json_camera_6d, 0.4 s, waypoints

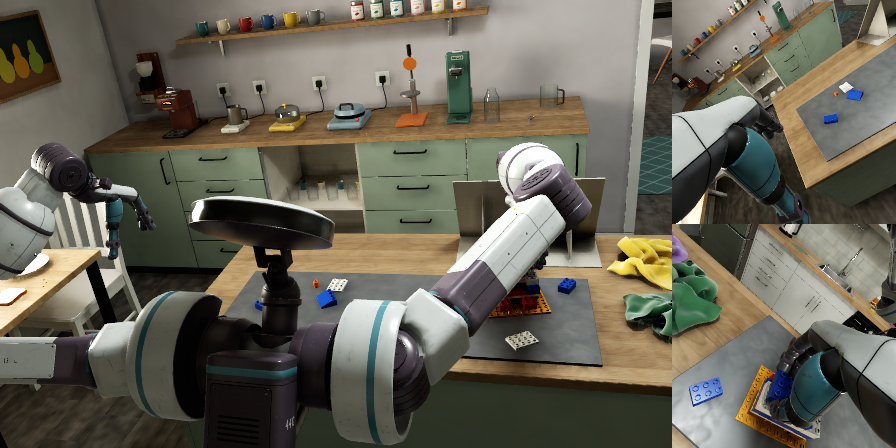R 521 89 1617, 12 90 42, -5 43 -90, 43, tips 21 27 153, 34 90 155, 10 90 154. L -480 32 1424, 13 90 42, -28 44 -85, 119, tips 21 14 152, 30 -130 154, 6 -130 154. Base. Camera 962, -13 -90 -42
{"right": {"position": [0.521, 0.089, 1.617], "rotation": [0.991, -0.089, -0.097, -0.051, 0.427, -0.903], "gripper": 0.043, "thumb": [0.021, 0.027, 0.153], "index": [0.034, 0.090, 0.155], "middle": [0.010, 0.090, 0.154]}, "left": {"position": [-0.480, 0.032, 1.424], "rotation": [0.950, 0.008, -0.312, -0.283, 0.444, -0.850], "gripper": 0.119, "thumb": [0.021, 0.014, 0.152], "index": [0.030, -0.130, 0.154], "middle": [0.006, -0.130, 0.154]}, "base": [0.000, 0.000, 0.000]}

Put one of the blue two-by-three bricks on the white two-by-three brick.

{"right": {"position": [0.522, 0.105, 1.625], "rotation": [0.991, -0.088, -0.098, -0.051, 0.427, -0.903], "gripper": 0.028, "thumb": [0.023, 0.040, 0.151], "index": [0.033, 0.083, 0.153], "middle": [0.009, 0.085, 0.153]}, "left": {"position": [-0.480, 0.032, 1.424], "rotation": [0.950, 0.008, -0.313, -0.284, 0.444, -0.850], "gripper": 0.119, "thumb": [0.021, 0.013, 0.152], "index": [0.030, -0.130, 0.154], "middle": [0.006, -0.130, 0.154]}, "base": [0.000, 0.000, 0.000]}
